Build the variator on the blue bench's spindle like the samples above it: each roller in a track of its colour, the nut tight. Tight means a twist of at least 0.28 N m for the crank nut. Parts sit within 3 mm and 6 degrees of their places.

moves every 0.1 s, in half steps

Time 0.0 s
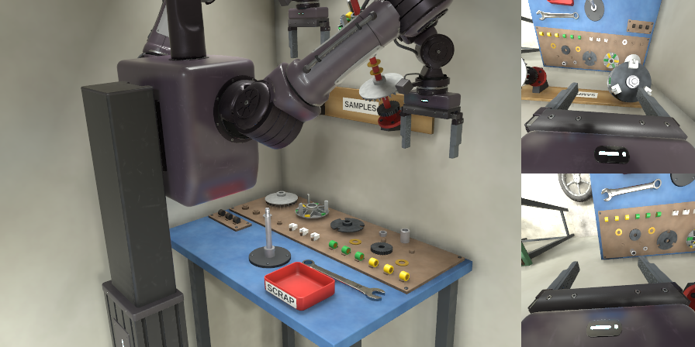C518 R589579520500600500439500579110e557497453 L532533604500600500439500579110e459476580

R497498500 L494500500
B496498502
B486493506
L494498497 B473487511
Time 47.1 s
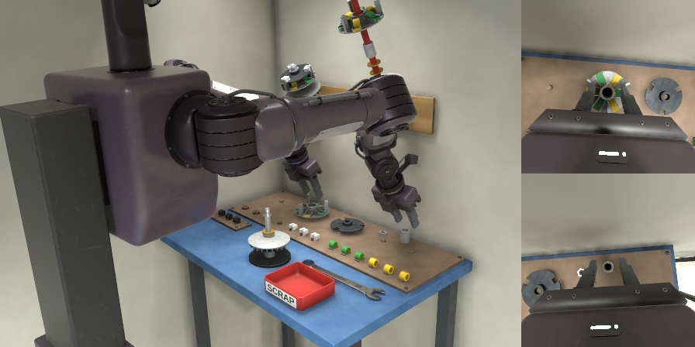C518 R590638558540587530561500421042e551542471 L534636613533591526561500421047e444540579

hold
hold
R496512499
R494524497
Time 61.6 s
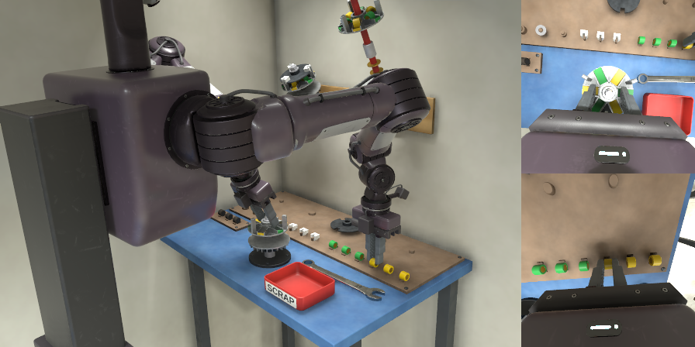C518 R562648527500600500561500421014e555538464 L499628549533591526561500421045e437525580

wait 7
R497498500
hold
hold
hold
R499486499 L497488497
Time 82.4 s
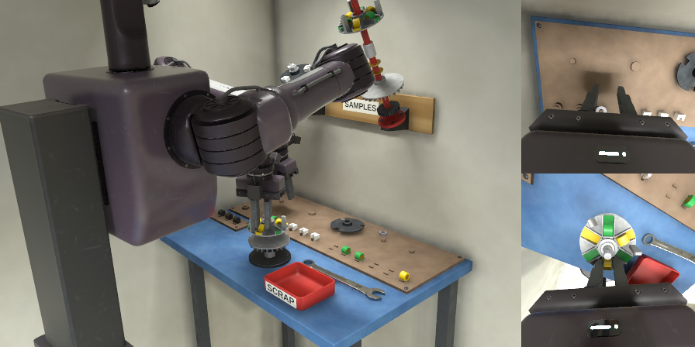C518 R495627541500600499593500463018e537529487 L514638617517598513561500421034e438538582

R503458497500504500500
R509432497500508500500e500458486
R523430497500530500512e505454479
R544454499500562500500e507462476
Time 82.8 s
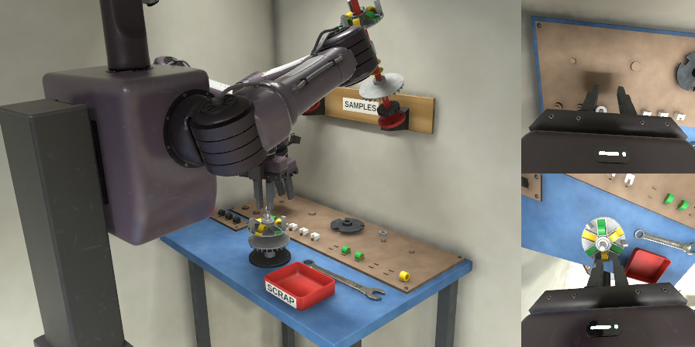C518 R498615541500600500585500447018e538521484 L514638617517598513561500421034e438538582

R569488502500574500500e517488475
R592514505500564500500e524512476
R602534504500542500500
R600544505500518500500
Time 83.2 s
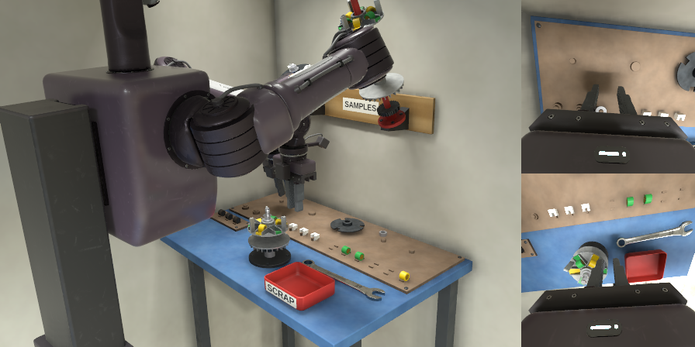C518 R519619542499600499557500418018e543521478 L514638617517598513561500421034e438538582

R598548505501502499500
R595550503501494499500
R586550502501492499500
R573546504500492500500
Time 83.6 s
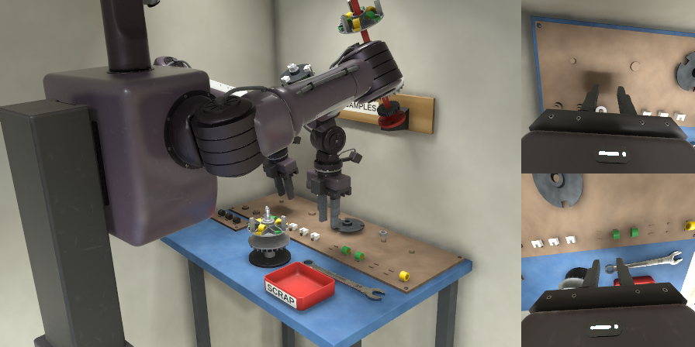C518 R538630544500600500560500420030e546527476 L514638617517598513561500421034e438538582

R558548502
R540554500501496499500
R524546499
hold
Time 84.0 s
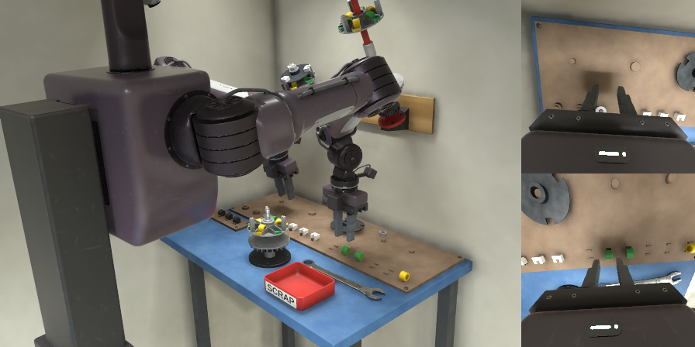C518 R547640545500600500562500421030e546534478 L514638617517598513561500421034e438538582

R500502497
hold
hold
R500512497
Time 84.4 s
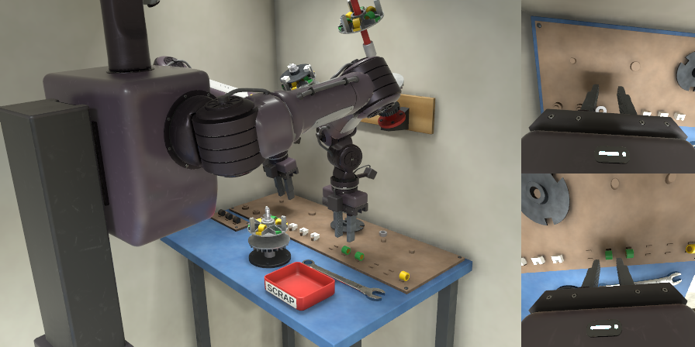C518 R547641545500600500562500421030e546534478 L514638617517598513561500421034e438538582

R501526496
R501530496
R500524497
R499516496
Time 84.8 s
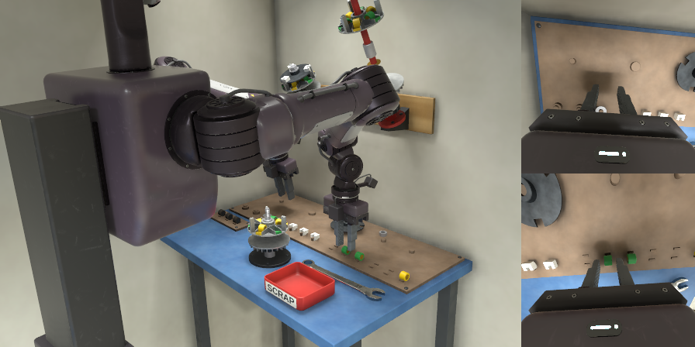C518 R547647544500600500562500421030e546538479 L514638617517598513561500421034e438538582

R499510496
hold
hold
R499498499500500500470
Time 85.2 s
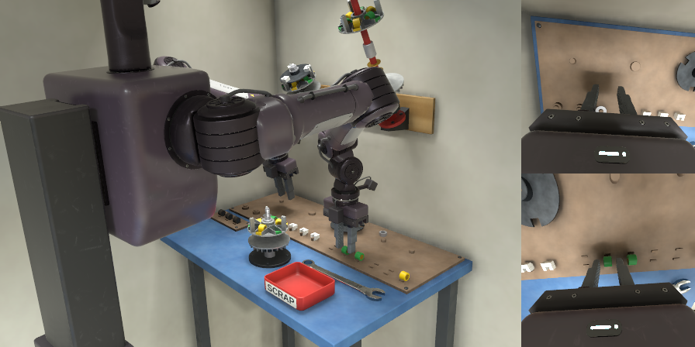C518 R547648544500600500562500421030e546539479 L514638617517598513561500421034e438538582

hold
hold
hold
hold
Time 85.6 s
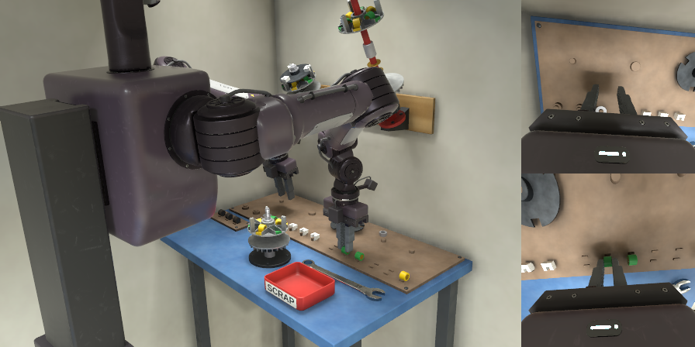C518 R547648544500600500562500421014e546539479 L514638617517598513561500421034e438538582

hold
R500500497
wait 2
R499486496
R497470497
R482444498500506500500
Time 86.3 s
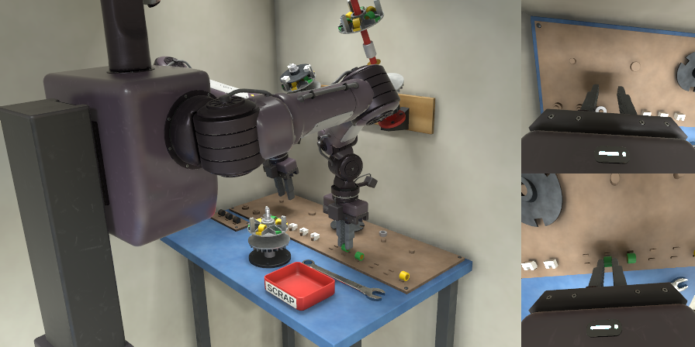C518 R547645544500600500562500421014e546537479 L514638617517598513561500421034e438538582

R462424498500510500500
R441422499500516500500
R422430500500520500500
R412434502499522501500
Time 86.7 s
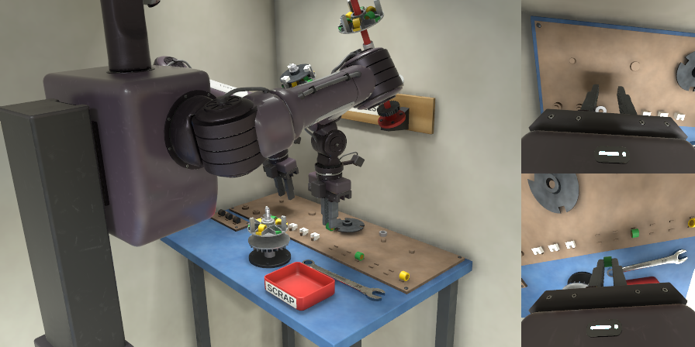C518 R535629545500600500552500415014e546530477 L514638617517598513561500421034e438538582

R408434503499524501500
R405434503500526500500e469460525
R404438504500526500500e461454529
R398450502499526501500e454456533
